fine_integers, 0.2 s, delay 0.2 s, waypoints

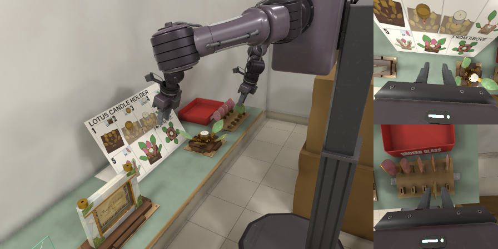R 376 -238 95, 34 0 -94, 0 -100 0, 24. L 480 258 222, 35 0 -94, 0 -100 0, 30. Base. Camera -143 983 713, 51 -71 -48, -84 -54 -9
37593,-23816,9465,30926,-11,5399,2427,47961,25846,22206,30890,-54,5539,3028,0,0,0

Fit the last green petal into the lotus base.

37566,-23802,7105,31004,-103,5477,2427,47959,25883,22205,30881,-95,5508,3028,29,-55,1
